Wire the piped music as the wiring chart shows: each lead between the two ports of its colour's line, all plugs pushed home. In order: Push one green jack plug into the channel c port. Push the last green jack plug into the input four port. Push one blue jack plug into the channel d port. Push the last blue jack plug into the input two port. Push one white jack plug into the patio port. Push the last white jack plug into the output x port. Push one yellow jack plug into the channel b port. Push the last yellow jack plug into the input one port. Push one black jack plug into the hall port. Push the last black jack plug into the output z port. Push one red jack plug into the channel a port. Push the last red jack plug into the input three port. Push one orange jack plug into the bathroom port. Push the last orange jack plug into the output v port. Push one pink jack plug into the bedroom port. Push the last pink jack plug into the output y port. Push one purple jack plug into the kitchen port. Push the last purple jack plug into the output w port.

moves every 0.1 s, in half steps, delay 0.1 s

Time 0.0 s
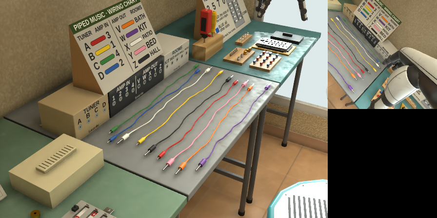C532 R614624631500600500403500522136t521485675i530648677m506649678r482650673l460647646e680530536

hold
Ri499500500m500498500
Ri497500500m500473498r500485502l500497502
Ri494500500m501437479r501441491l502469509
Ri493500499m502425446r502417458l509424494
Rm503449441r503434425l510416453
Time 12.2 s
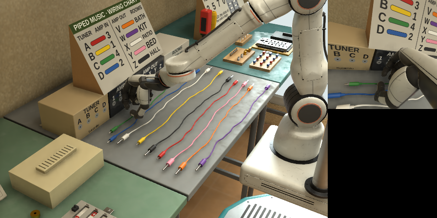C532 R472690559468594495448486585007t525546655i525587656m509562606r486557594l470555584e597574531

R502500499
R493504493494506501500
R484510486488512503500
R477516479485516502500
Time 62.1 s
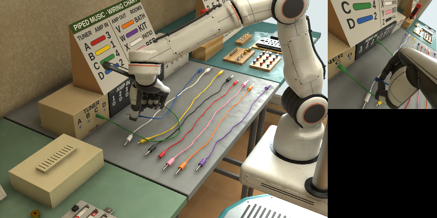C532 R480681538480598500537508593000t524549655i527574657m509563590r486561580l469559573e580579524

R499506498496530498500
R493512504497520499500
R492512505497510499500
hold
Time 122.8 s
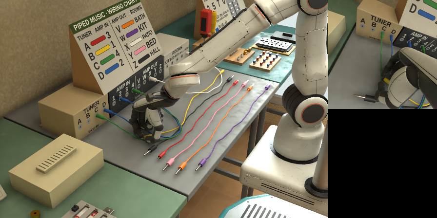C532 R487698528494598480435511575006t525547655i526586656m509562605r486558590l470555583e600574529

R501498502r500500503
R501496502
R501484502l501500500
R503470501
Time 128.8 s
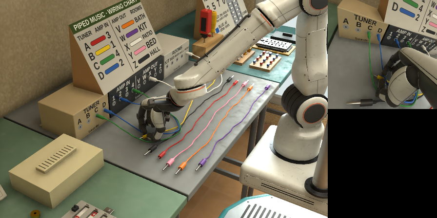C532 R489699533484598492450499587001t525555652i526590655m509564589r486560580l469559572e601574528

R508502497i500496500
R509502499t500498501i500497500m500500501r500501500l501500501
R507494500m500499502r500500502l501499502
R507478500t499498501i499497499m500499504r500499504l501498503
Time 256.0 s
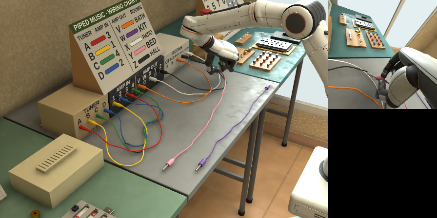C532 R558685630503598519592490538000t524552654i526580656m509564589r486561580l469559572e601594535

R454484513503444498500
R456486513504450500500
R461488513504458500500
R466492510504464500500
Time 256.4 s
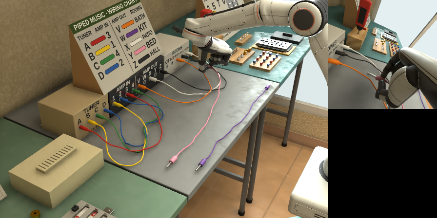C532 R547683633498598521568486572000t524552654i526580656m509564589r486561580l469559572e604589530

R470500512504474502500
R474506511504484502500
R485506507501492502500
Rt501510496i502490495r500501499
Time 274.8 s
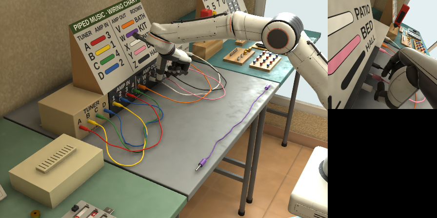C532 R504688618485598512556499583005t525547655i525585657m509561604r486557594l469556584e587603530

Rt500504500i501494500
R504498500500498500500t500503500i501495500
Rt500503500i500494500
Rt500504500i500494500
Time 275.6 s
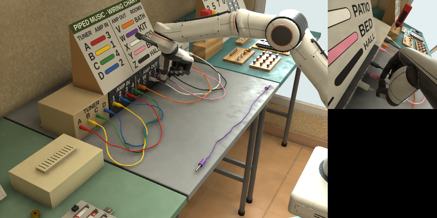C532 R505688617485598509552500585000t524556656i526577657m509562606r486557594l470555585e589601530

R488494507m500500495r500500496l501501496
R486496508i501495498m500500496r500500496l501501497
R485496510t502505497i501494497m500500496r500501496l500501497
R483496511t502506497m500500496r500501496l500501497
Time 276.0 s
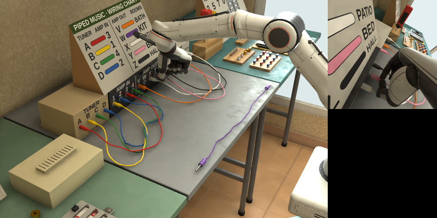C532 R503687619486599509553500585000t523555655i526575657m510562599r486557588l470557579e586604531

R479496511t502507497i501493496m500500496r500501497l500501497
R482498509i502492496m500500496r500501497l500501497
Rt502508496m500501496r499501497l500501497
R490496504
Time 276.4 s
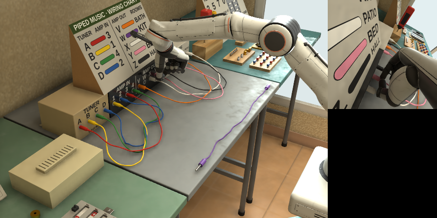C532 R501687620486599509553500585000t523555655i526575658m510562593r486558584l469558575e585606532

Ri501491495m499501497r500501497l500501498
hold
Rt502506497i502493496m500500499r500501499
R494496501t501502499i501498499m501500501r500500501l500500501
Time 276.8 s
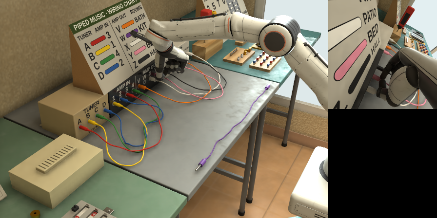C532 R501687620485599509553500585000t523556655i526575657m509564590r486559581l469559573e585606532

R499496498t500499500i500501500
R501496497t500498500i500501500
R505494497t500497500i500502500
R516480492t500497500i500502500
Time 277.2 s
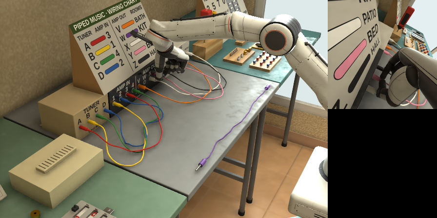C532 R501687620485598509552500585000t523554655i526577658m510564591r486559582l468559574e586605531

R532464487500506500500t500494500i499507500m500499503r500499502l501499501
R563464487500520500500t501492500i499510499m499499508r500499503l501497504
R592480489500536500500t501495500m499498510r500498509l500499503
R613496493498548501500m499500508l501497505
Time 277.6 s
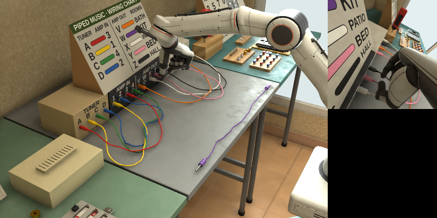C532 R511681618486598511561500580006t524547655i526586657m509562597r486558585l469557576e592597529

R621504493497554499500i499500500m500500503r500500506l502497505
R626510494498558497500m500500503r500500503l501498504
R626510494498558497500m500500503r500500502l500500503
R629510495498560497500
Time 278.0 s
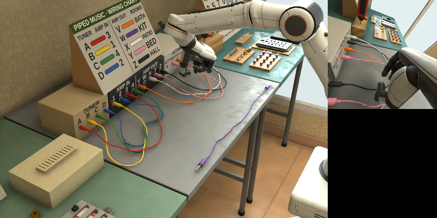C532 R533682616489598515584501555007t524546655i525587657m509562602r486557592l470554582e598593528

R626508494498558497500l500501502
R626510494496558498500m500500501
R627510496496560498500
R626508497498560497500
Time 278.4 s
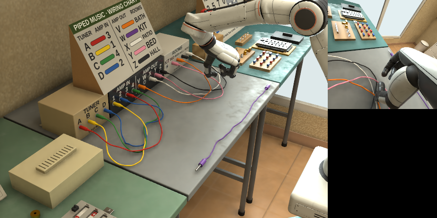C532 R564684615497598518600502509007t524546655i525587657m509561605r486557593l469555584e608588531

R623508496498558497500
R616510496499552498500
R602508497499546498500
R589508496496542498500
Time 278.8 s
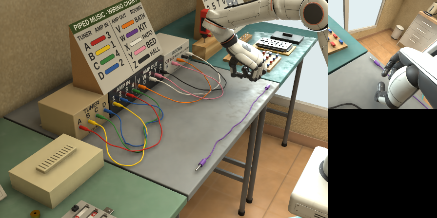C532 R589686615504598518595502470007t524546655i525587657m509561605r486557593l469555584e615586534

R573510497496534498500
R553516498499524498500
R534520498501516497500
R516512499499508498500
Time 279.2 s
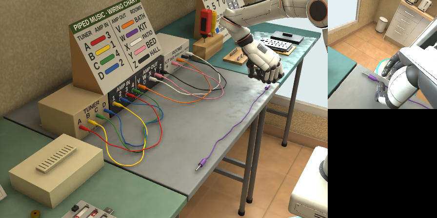C532 R603689614508599515586501450007t524546655i525587657m509561605r486557593l469555584e619586537

R506504499
hold
hold
R506512506
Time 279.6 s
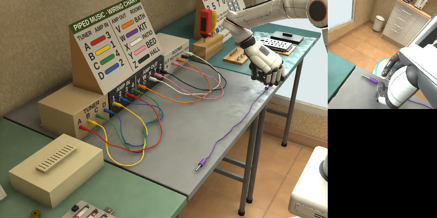C532 R604690614509599515585500448007t524546655i525587657m509561605r486557593l469555584e619587538

R513526513
R515534512
R510532508
R507526503
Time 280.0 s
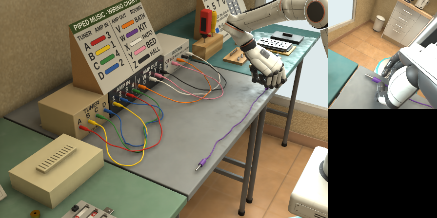C532 R606696616509599514585500448007t524546655i525587657m509561605r486557593l469555584e618589541

R503516501
R502508499
hold
R501502497
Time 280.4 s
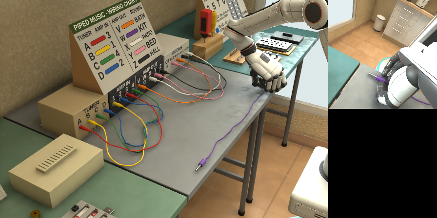C532 R607699617509599515585500448007t524546654i525587656m509561605r486557593l469555584e618590542

Rt500502500i500497500
Rt500504500i501495500
Rt500504500
Rt500503500i500496500
Rt500499500i500496500
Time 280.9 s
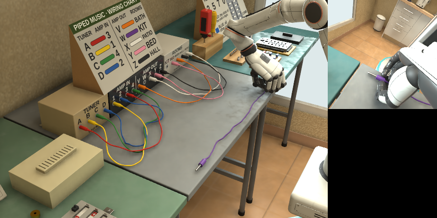C532 R607699617509599515585500448001t524550654i526583656m509561605r486557593l469555584e618589542

Rt500500499i500498499
Rt501503498i501497498m500500496r499501497l501501497
Rt501506497i501495497r500500496l501501496
Rm500500495r500500496
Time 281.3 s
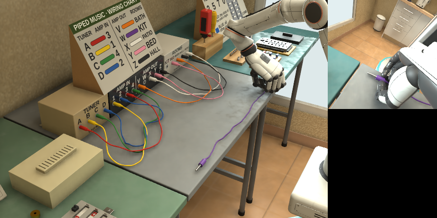C532 R607699617509599515585500448000t525550653i526581655m509562603r486557591l470556582e618590542

Rt501506498i501494498m500500495r500500496l501501497
Rr500500496l501501497
Rm500500496r500501496l500501497
Rt500507498m500500496r500501496l500501497
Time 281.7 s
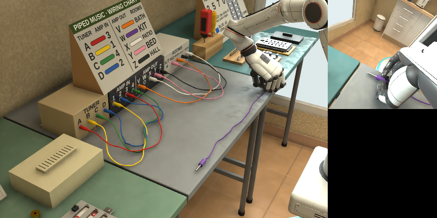C532 R607699617509599515585500448000t525550653i526580655m509562597r486557587l470557578e618590542

R499496498t500508497i501493497m500500496r500501496l500501497
R498482497502498499500t501511496i502490495m500500496r499501496l500501497
R491466494502496499500i502489495m500501497l500501497
R469458496500482500500t502512496m500501497r499502498
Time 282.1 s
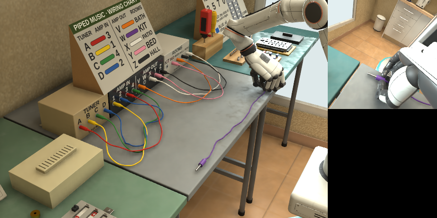C532 R606697616509598515586500449000t524551653i527580656m509562591r486558581l469559574e618588540

R444460502499466498500i502488494m500502498
R427470503499454498500r500502499
R418476509501446497500
R413480512501442497500
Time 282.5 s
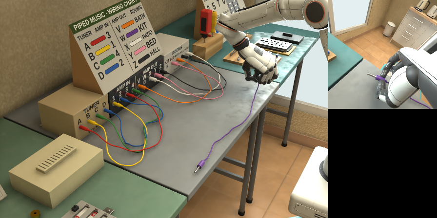C532 R593690617505599516596499474000t524552654i527580656m509564589r486560580l469559572e614587535

R413482512502442499500
R413486512502442499500
R415486511502442499500
R413488512503442501500
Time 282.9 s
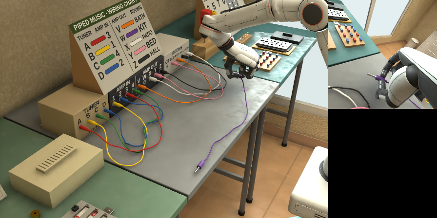C532 R574686620500599517598497517000t524552654i527580656m509564589r486561580l469559572e610587531

R413488512503444501500
R415488511503444501500
R416486513503444501500
R423484513503448501500
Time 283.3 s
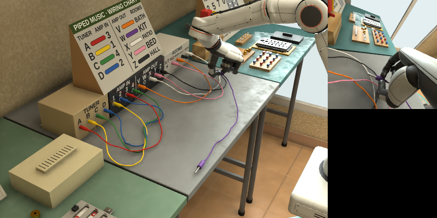C532 R554684623495599516583495556000t524552654i527580656m509564589r486561580l469559572e608587528

R431486510502454503500
R440490509502460503500
R450492510504466502500
R458500512502476503500
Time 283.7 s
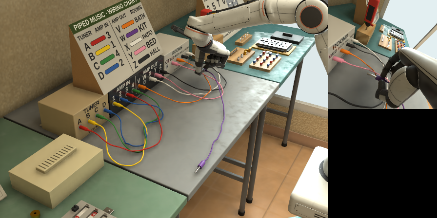C532 R540682625490599514560495580000t524552654i527580656m509564589r486561580l469559572e607587527

R467506511501486502500
R482508509501494502500
R495502503t502510495i500490495
Rt502509496i500491496
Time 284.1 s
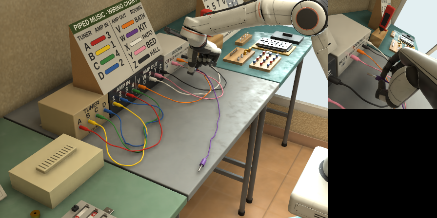C532 R533683627489599513552494585000t524552654i527580656m509564589r486561580l469559572e605588528

Rt501505498i500495498m500500499r500501499l500500499
hold
Rt501505498
R490504506501500502500l501500500
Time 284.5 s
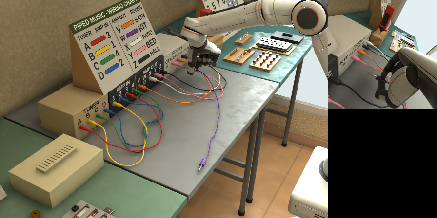C532 R533683627488598514552494585000t525551654i526580657m509564588r486561579l468559572e605588528

R470512516501502502500
R455520526501504502500
R448520530i501494497m500500501
R453514530501502502500t501507497i501493496
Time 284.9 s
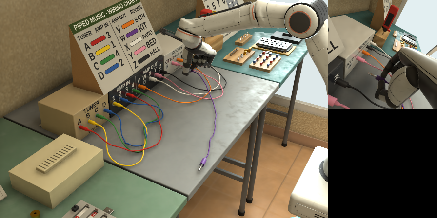C532 R526687631488598514554494584000t525551655i526580657m509564588r486561579l469559572e597595533

R459506525t502509496i502491495
R471500518t502510496i502490495
R480496513t502511495i502489494
R486496508t501512494
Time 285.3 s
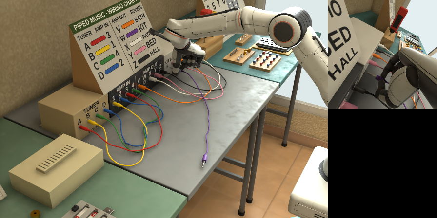C532 R518688636488598514555495584000t525551654i526580657m509564589r486561579l469559572e592602537

R488498507i502488494
R493500504501500502500t502513495
Rt501512495
hold
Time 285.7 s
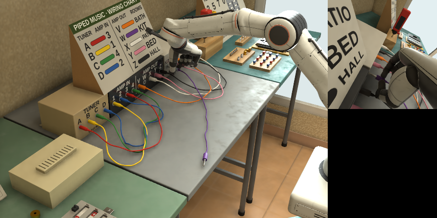C532 R515688638487598515555495584000t525552654i526580657m509564589r486561579l469559572e590604537

Rt501509496i502491495
Rt500505498i501494497m500500499
R498496501t501509496i502490495m500500501r499500500l500500501
R493496504t501510495i502489494
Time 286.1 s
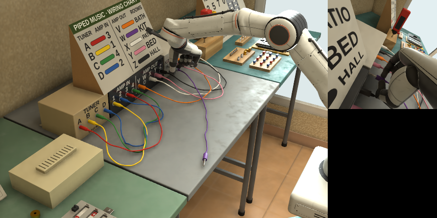C532 R515688638487598515555495584000t524552655i526580657m509564589r486561579l469559572e590604537

R490496506t501511495m500500501
R490496506m500500499
R493496504
R493498504t502513494i503486493
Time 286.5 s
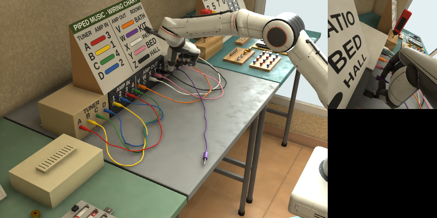C532 R513688639487598515555495583000t524552654i526580657m509564589r485561579l468560572e589606539

R493498504t503515493i503484492
Rt503517491i503482490
Rt504519490i504480489
Rt503522488i501479487
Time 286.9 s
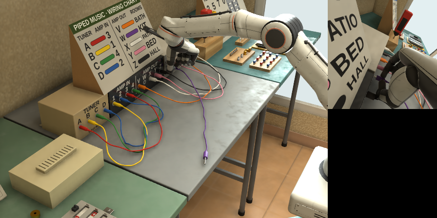C532 R513687640487598515555494583000t525552654i534579658m509564589r485561579l468560572e588607539

Rt503523488i497478485
Rl501500500
Rt504515492i503485491
R503500498t501504498i501496498l500500501
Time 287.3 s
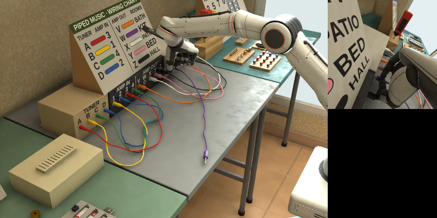C532 R512687640487598515555494584000t523552655i527579657m509564589r485561579l468560572e588607539

R503500498t499499500i499501500l499500500
Rt499499500i499502500l500500501
R505500497t499498500i499502500l501500500
R507500496t500497500i500502500l501500500
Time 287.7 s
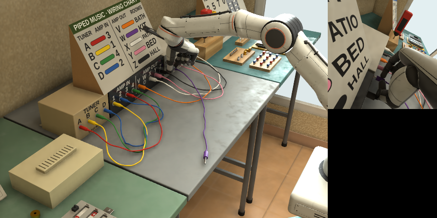C532 R512687640487598515555495584000t523551655i527581657m509564589r485561579l468560573e589606539

R508500495t500495500i500503500
R510500494t500495500i500503500
R514498492500500500500
R515498490498500501500i499501500m500499504r500499502l501499502
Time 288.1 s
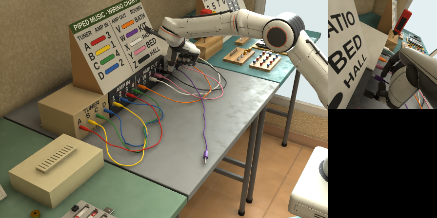C532 R514688639487598515554495584006t523547654i526585657m509564589r485561579l468560572e590604538

R515498493496498500500t502506500i500495499m499498517r501496515l502496512
R514498496494496501500t502507500i500494499
R510498496492496503500i500494499m500500510
Rt500503500i500495500
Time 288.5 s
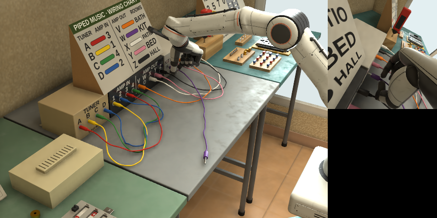C532 R517688637486598512553497585000t524551654i526581657m509561603r486557592l469556583e592602537

R503496498498498501500t500502500i500495500
Rt500503500i501495500
Rt500504500
R500498500t500504500i500497499
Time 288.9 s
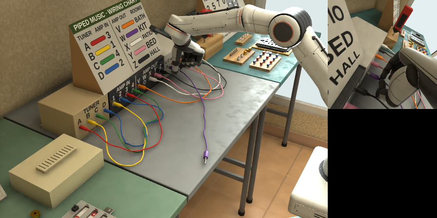C532 R517688637485598509552500585000t524555655i527575657m509562605r486557594l470556584e593601537

R497496502t500500499i500499499
R493494504t501502498i501496498m500500498r500500498l501500499
R490494506t501504498i501495498m500500496r500500496l501501497
R487496506i501495498m500499495r500500496l501500496
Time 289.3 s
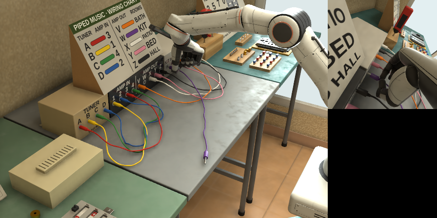C532 R516687637485598509552500585000t524555655i527575657m509562604r486557593l470556584e592603538

R487496506t502506498i501494497m500500495r500500496l500500496
R485496507t502506497m500500495r500500496l500500497
R480496510t502507497i501493496m500500496r500500496l500501497
R480498510i501492496m500500496r500501496l501501497
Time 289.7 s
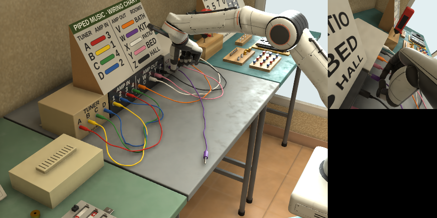C532 R515687639485598509552500585000t523555655i527575657m509562597r486557587l470556579e590605539

R484498508t502508496m500500496r500501496l501501497
Ri502492495m500500496r499501496l500501497
Rm500501496r499501497l500501497
hold
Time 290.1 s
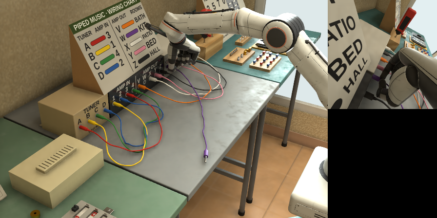C532 R513687640485598509553500585000t523555655i526575657m510562593r486558583l470558575e589607540

Rm500502498r500502498l500501498
Rt501505497i501494497m500501499r500501499l500501499
R496496500t500501499i500499499m500499501r500500501l500500501
R499496498t500499500i500501500r500499501
R501498497t500498500i500502500
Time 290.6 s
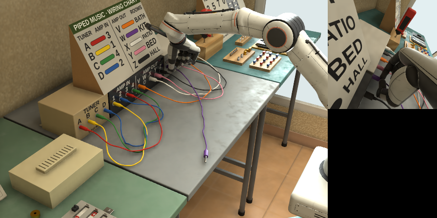C532 R513687640485598509552500585000t523555655i526575657m510563590r486559581l469559573e590606540

R506492494t500497500i500502500
R515474486t500497500i500503500
R522462472500492500500t500494500i499508500m500500504r500499503l500499502
R524468445500478500500t501493500i499510500m500499508l500500504
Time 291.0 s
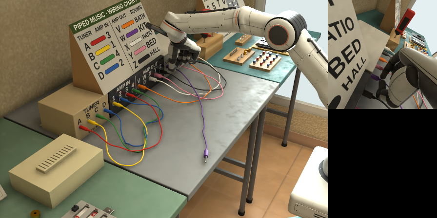C532 R514685638485598509552500585000t523552655i526578657m510562591r486558582l469559574e591603538

R523482420499466498500t501496500i499507500m499500509r500499508l501498507
R521492402499456498500m499500508l501499504
R519498394500448500500m500500506r500500506l500500502
R520502386500444500500m500500503l500500502
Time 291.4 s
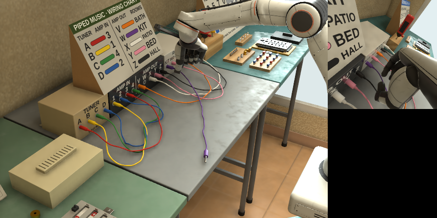C532 R519681620483598505525499597007t524546655i525587657m509561602r486557590l469557580e608585523

R519504384497444499500m500501502r500500503
R518506382497444499500l501500502
R518506385497444499500l501500502
R519506384497442499500
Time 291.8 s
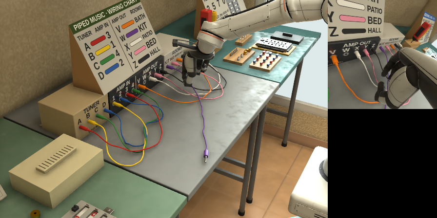C532 R523682594483599498484499599007t524546655i525588657m509562605r486557594l470557583e625576510

R519506384497442499500l500499501
R517506395498446501500l500499501
R514504406497452499500
R513504412496456500500
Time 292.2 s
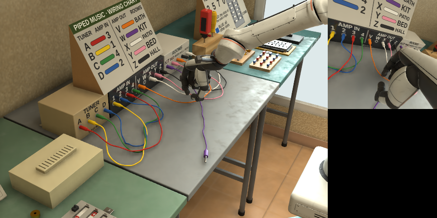C532 R527684570485599493445498584007t524546655i525588657m509562605r486557594l470556584e638573501

R511504413496456500500
R511504415497458499500
R510504414497458499500
R511504408496456500500
